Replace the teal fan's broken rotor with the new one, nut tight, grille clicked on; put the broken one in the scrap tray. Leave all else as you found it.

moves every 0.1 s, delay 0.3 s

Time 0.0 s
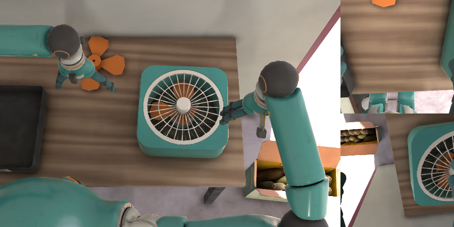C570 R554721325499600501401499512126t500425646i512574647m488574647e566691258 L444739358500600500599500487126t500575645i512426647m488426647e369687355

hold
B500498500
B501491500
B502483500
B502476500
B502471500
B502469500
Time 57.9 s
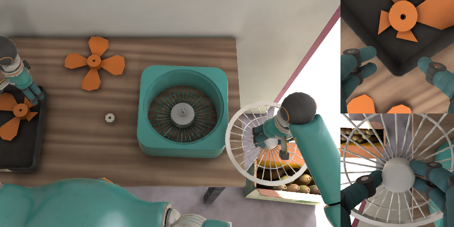C570 R570745319500600500400500502031t500475645i512523646m488525646e590697249 L396763367494600496424498565052t500535645i512466647m488466647e336697331

L541502533502493498500
L540504533502494498500
L540504533502494498500
L537505530502495499500
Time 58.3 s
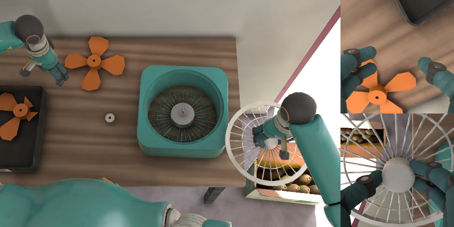C570 R570745319500600500400500502031t500475645i512523646m488525646e590697249 L414761381497600497417499556052t500535645i512466647m488466647e351698344

L532508526502495499500
L522513518
L512517509501498499500
L504515504
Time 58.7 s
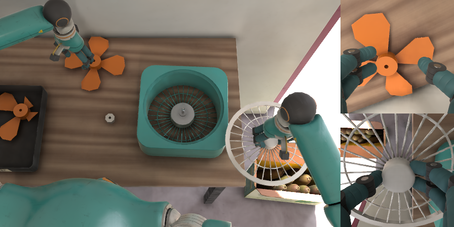C570 R570745319500600500400500502031t500475645i512523646m488525646e590697249 L431763394499600499413500549052t500535645i512466647m488466647e369702354

L501510501
L500505500
hold
hold
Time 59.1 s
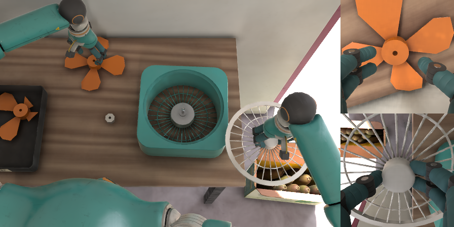C570 R570745319500600500400500502031t500475645i512523646m488525646e590697249 L438769400500600500411500545052t500535645i512466647m488466647e377706356

hold
L502506501
L503512502
L503517502
L502518502
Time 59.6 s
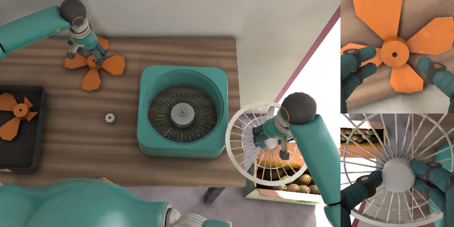C570 R570745319500600500400500502031t500475645i512523646m488525646e590697249 L438770400500600500411500545052t500535645i512466647m488466647e377706356

L501516501
L500511500
L500505500
hold
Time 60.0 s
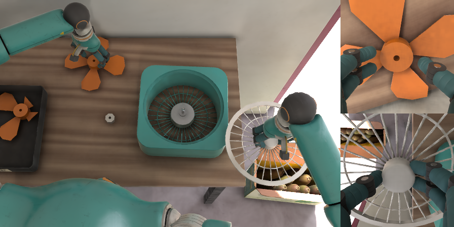C570 R570745319500600500400500502031t500475645i512523646m488525646e590697249 L439777401500600500411500545052t500535645i512466647m488466647e378710357

hold
Lt500495500i500505500m500505500
hold
Li500505500m500505500
Lt500495500i500505500m500505500
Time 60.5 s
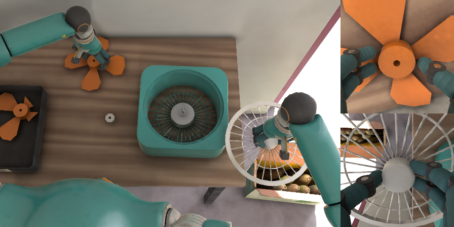C570 R570745319500600500400500502031t500475645i512523646m488525646e590697249 L439780401500600500411500545052t500535645i512466647m488466647e379711357

Lt500495500i500505500m500505500
Li500505500m500505500
Li500503499m500502499
Lt500490497i500508498m500508498
Lt500482494i500513496m500513496
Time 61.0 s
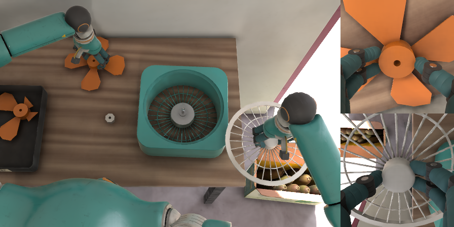C570 R570745319500600500400500502031t500475645i512523646m488525646e590697249 L439780401500600500411500545039t500529646i512473647m488473647e379711357

Lt500480493i500515496m500514496
Lt500480494i500516496m500515496
L500500500t500481494
Li500516495
hold
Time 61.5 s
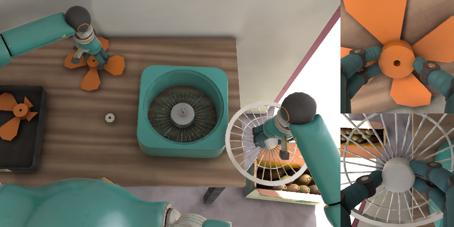C570 R570745319500600500400500502031t500475645i512523646m488525646e590697249 L439780401500600500411500545036t500527645i512474647m488474646e378711357

hold
L500495500
L500489500
L500477500e500485499
L501466500
L503457499
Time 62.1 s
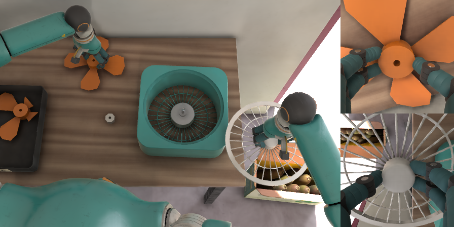C570 R570745319500600500400500502031t500475645i512523646m488525646e590697249 L439778401500600500411500545036t500527645i512474646m488474646e378710357

L506456496499500500500
L516462490
L528471482
L537479476
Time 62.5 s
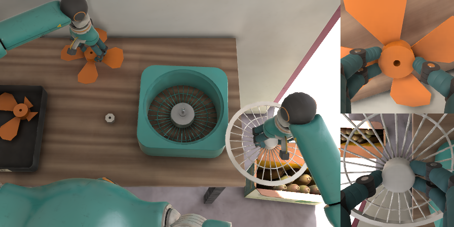C570 R570745319500600500400500502031t500475645i512523646m488525646e590696249 L440761400500600500411500545036t500527645i512474646m488474646e379701356

L541484473
L544490472
L544494472
L544496471
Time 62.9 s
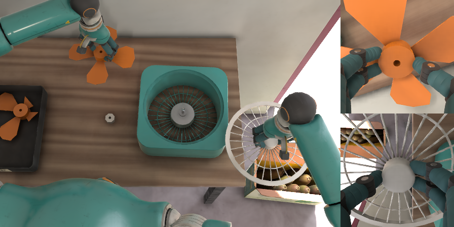C570 R570745319500600500400500502031t500475645i512523646m488525646e590696249 L454751390500600500411500546036t500527645i512474646m488474646e388696357

L544498471
L544499471
L544499471
L544499472
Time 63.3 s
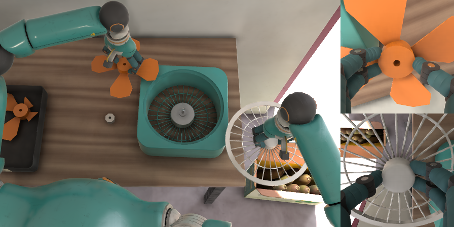C570 R570745319500600500400500502031t500475645i512523646m488525646e590696249 L473749378500600500411500545036t500527645i512474646m488474646e402694356

L545499471
L545499471
L544499471
L539501474
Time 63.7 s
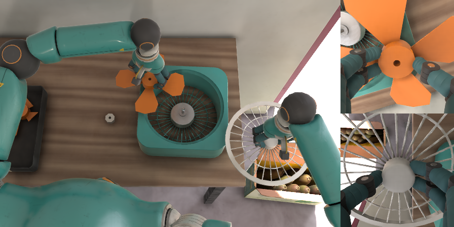C570 R570745319500600500400500502031t500475645i512523646m488525646e590696249 L490749367500600499411500545036t500527645i512474646m488474646e414694354

L533504478
L522510486
L511515493
L504517498
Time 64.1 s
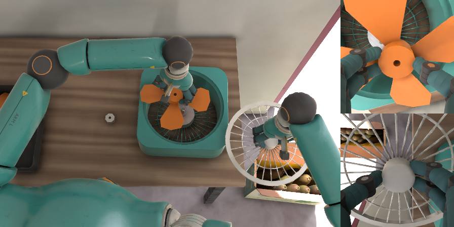C570 R570745319500600500400500502031t500475645i512523646m488525646e590696249 L508749355500600499411500545036t500527645i512474646m488474646e432694348

L501517499
L500513500
L499508500
L499503500
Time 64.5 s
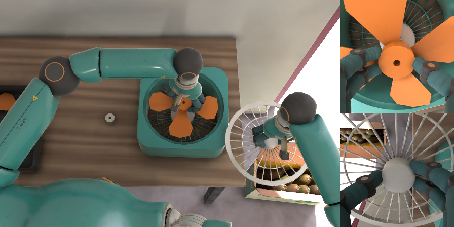C570 R570745319500600500400500502031t500475645i512523646m488525646e590696249 L512755352500600499411500545036t500527645i512474646m488474646e438697345

L500501500
hold
L500500500
hold
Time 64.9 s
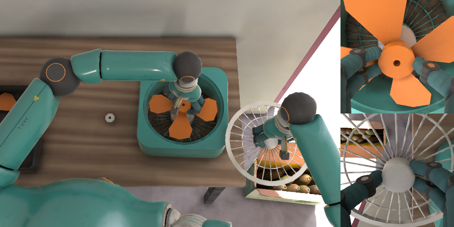C570 R570745319500600500400500502031t500475645i512523646m488525646e590696249 L512759352500600499411500545036t500527645i512474646m488474646e438699345

L500501501
L500503501
L500504500
L500504500
L501505500
L501505500
L500505500
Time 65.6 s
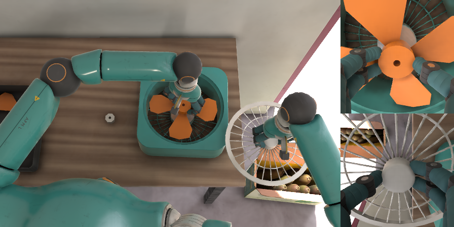C570 R570745319500600500400500502031t500475645i512523646m488525646e590696249 L512760352500600499411500545036t500527645i512474646m488474646e438700345

L500505500
L500505500
L500505500
L499505500
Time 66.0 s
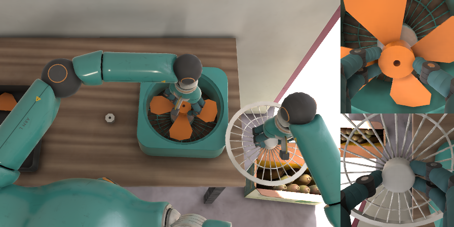C570 R570745319500600500400500502031t500475645i512523646m488525646e590696249 L513762352500600499411500545036t500527645i512474646m488474646e438701345

L500505500
L500505500
L500505499
L500505500
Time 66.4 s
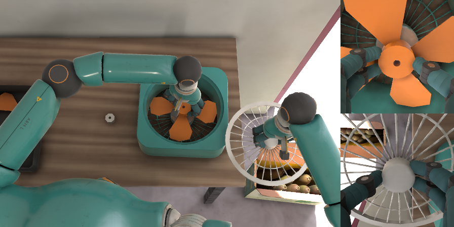C570 R570745319500600500400500502031t500475645i512523646m488525646e590696249 L512764352500600499411500546036t500527645i512474646m488474646e438702346

L500505500
L500505500
L500505500
L500505500
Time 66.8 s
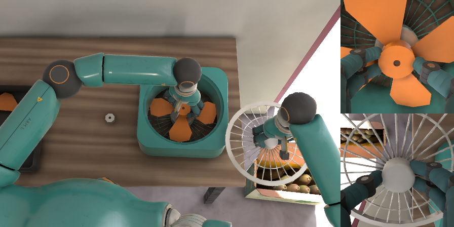C570 R570745319500600500400500502031t500475645i512523646m488525646e590696249 L512767352500600499411500545036t500527645i512474646m488474646e438703346

L500505500t500486496i500512497m500511497
Lt500495499i500504499m500504499
Lt500501500i500499500m500499500
Lt500502500i500498500m500498500
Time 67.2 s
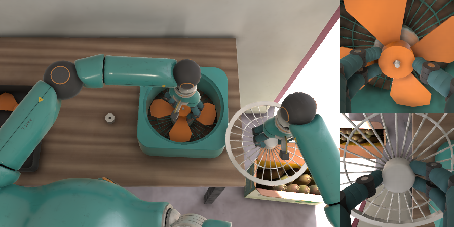C570 R570745319500600500400500502031t500475645i512523646m488525646e590696249 L512769352500600499411500545036t500527645i512474646m488474646e438705346

Lt500503500i500497500m500497500
Lt500504500i500496500m500496500
hold
Li500497500m500497500
hold
